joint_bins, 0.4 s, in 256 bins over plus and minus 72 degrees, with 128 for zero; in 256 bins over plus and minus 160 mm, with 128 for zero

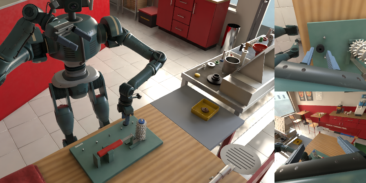R joints 90 40 -35 120 -103 82 26, 438 -87 587, 69 62 -37, 70 -70 14, 110. L joints 65 37 -88 105 -113 82 152, 409 126 62, 0 -1 -100, 99 -12 0, 42. Torso joints 451. Base. Camera 1228 -327 977, -67 43 -61, 50 86 5

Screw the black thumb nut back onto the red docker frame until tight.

128 128 128 128 128 128 128 255 127 128 128 127 127 127 128 98 128 128 128 128
